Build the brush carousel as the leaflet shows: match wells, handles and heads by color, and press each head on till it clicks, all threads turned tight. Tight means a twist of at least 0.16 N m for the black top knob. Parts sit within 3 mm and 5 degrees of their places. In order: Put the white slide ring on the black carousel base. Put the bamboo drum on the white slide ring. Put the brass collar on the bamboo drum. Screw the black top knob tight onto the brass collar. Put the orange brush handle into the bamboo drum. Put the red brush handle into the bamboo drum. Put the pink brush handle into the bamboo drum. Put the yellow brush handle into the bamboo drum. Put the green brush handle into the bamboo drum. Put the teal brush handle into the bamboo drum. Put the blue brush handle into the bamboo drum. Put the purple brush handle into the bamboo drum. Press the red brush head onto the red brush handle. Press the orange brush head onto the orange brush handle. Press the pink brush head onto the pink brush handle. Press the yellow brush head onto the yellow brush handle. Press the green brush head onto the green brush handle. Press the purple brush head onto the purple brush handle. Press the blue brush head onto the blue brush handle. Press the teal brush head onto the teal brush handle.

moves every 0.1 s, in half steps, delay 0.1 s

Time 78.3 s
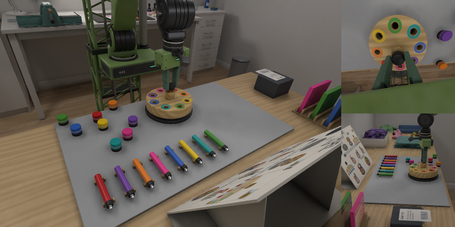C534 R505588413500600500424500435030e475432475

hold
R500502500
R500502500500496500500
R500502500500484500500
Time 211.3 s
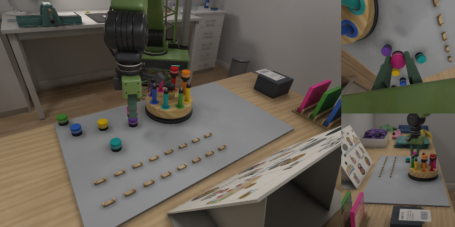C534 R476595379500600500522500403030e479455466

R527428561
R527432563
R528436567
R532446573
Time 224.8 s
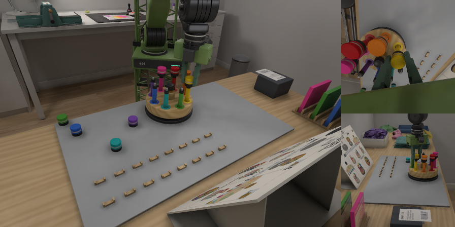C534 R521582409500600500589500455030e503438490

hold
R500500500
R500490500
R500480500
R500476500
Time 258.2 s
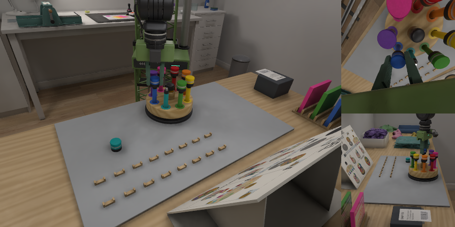C534 R492581404500600500600500505030e487438488

hold
hold
hold
hold
R500478500
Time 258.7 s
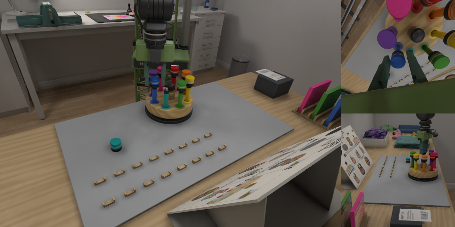C534 R492581404500600500600500505040e487438488

R498458496500498500500
R487448477500490500500
R475454455500480500503
R463474436500472500500
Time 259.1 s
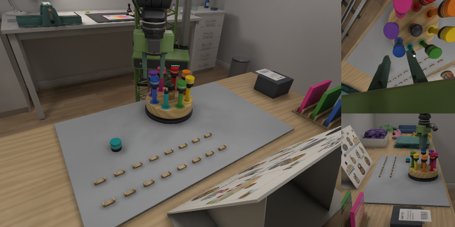C534 R490572400500600500599500511040e487436491

R457498426500466500505
R457530422500466500500
R459548426500466500506
R460560428498468500500
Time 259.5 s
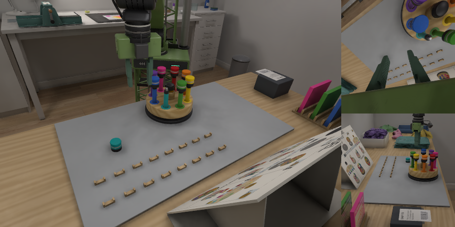C534 R482572387501600500595499532045e482443481

R460566430498470502500
R462566432498470502500
R462566434498470500503
R463562442500472500500
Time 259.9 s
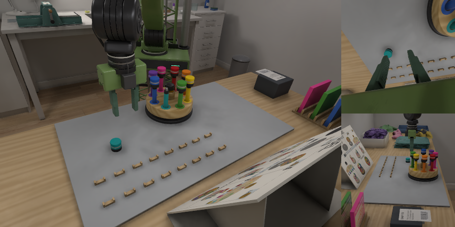C534 R473586371500600500584500554046e477456465

R472556449500478500500
R484546468498486500500
R493530489
R498516498
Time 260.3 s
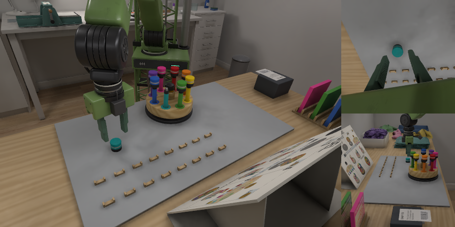C534 R467599360500600501573499568049e473468454

hold
R500502500
hold
hold
hold
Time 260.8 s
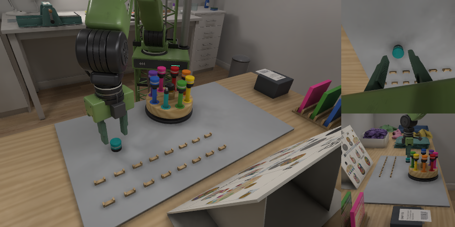C534 R467601360500600500573500568049e473469453

hold
R500514500500500500497
R500528500500500500495
R500534500
R500532500
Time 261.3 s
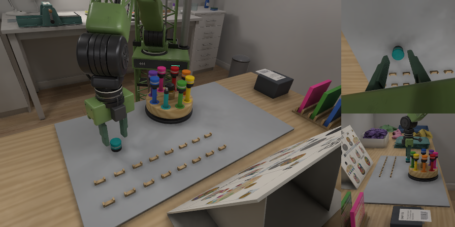C534 R467604360500600500573500568044e473471452

R500530500
R500526500
R500514500
R500504500500500500497
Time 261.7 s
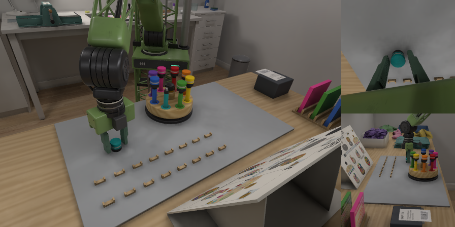C534 R467610360500600500573500568044e473474449

R500500500
R500500500500500500460
R500500500500500500460
R500500500
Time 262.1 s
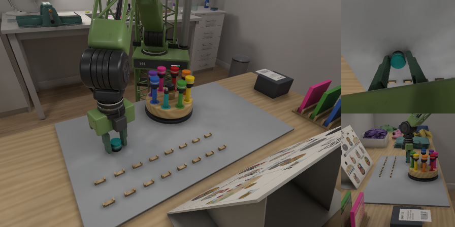C534 R467611360500600500573500568039e473474449

hold
hold
hold
R500478500
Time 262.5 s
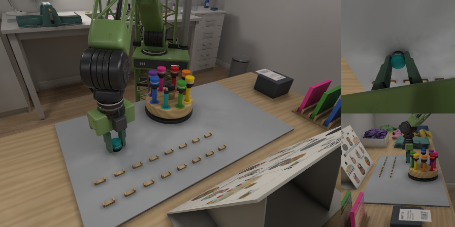C534 R467611360500600500573500568030e473474449

R504456504500498500500
R521442522500494500500
R537442538500490500500
R548440551500486500500
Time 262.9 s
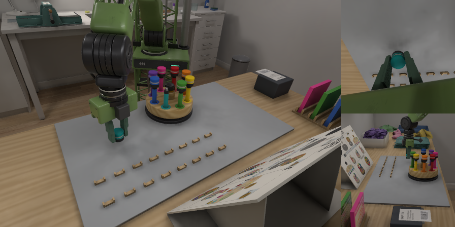C534 R470602363500600500571500570030e474469453

R553440556502484500500
R553440558502484500500
R553442558500484500500
R555442558500486500500
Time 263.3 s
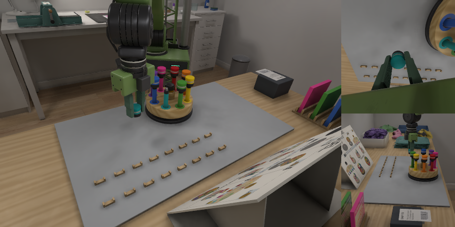C534 R481588375500600499562500578030e481456465

R555442556502486500500
R553442556502484500500
R553442556502484500500
R550446553500486500500
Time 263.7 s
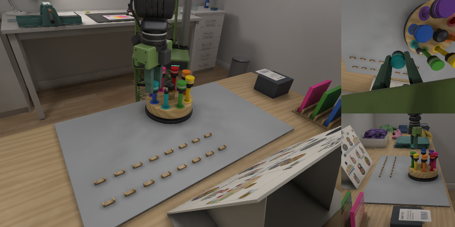C534 R493575388500600500552501585030e487444479

R543456543500488500500
R528480531502492500500
R514502517
R507508505
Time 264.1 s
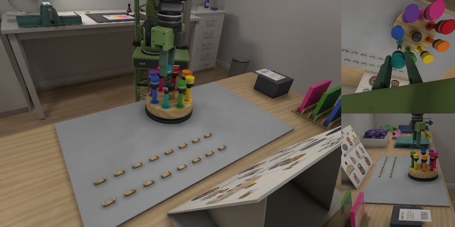C534 R501568397500600500546500589030e492437490

R502502504500498498500
hold
R500502500500500500500
hold
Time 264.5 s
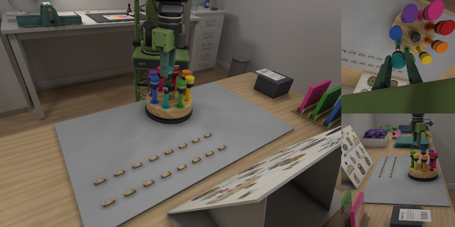C534 R502569397500600500545500589030e492437490

hold
R500498500
hold
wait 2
R500516500
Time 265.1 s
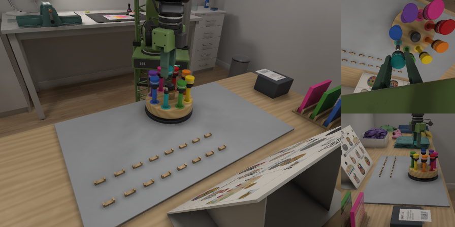C534 R502569397500600500545500589030e492437490

R500534500
R500540498
R500536500
R500530500
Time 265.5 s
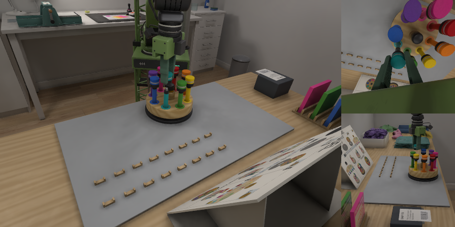C534 R502575397500600500545500589030e492439487

R500524500
R500518500
R500518500
R500518500
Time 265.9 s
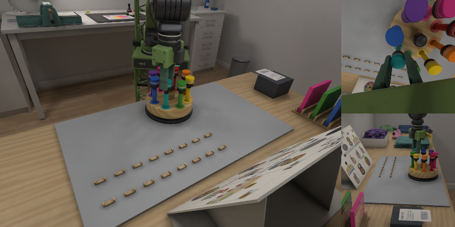C534 R502580397500600500545500589030e493441484

R500520500
hold
R500512500
hold
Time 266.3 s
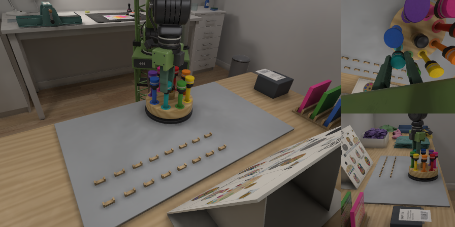C534 R502582397500600500545500589030e493442483

hold
R500500500
R500488500
R500480500
R500476500
R500484500
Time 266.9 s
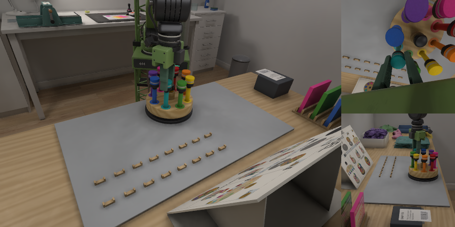C534 R502580397500600500545500589030e493441485

R500492500
hold
hold
hold
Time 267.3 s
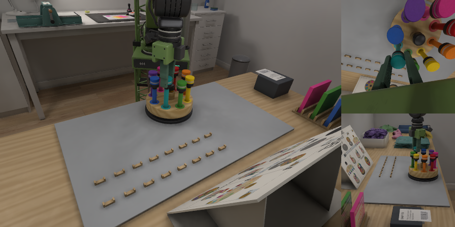C534 R502577397500600500545500589030e493440486

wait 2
R500508500
R500516500
R500518500
R502516500
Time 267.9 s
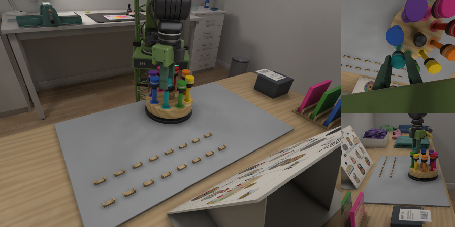C534 R502579397500600500545500589030e493441485

hold
R500504500
hold
hold
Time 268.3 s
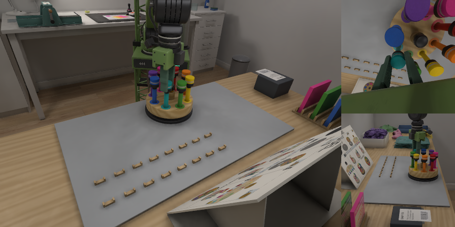C534 R502581397500600500545500589030e493442484

R500500500500500500510
hold
hold
hold
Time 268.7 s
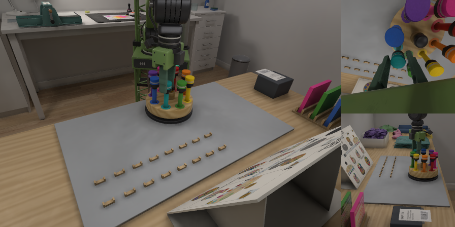C534 R502581397500600500545500589040e493441484

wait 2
R500478500
R500454500500500500509
R500430500
R500418500500500500522
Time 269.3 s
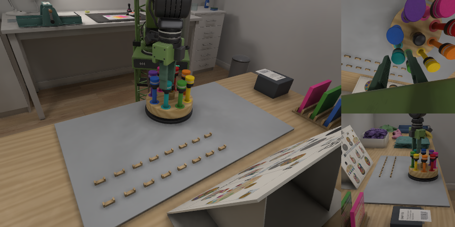C534 R502578397500600500545500589040e493440486

R500412500
R500414500502500500513
R500436500
R500458500500500500500
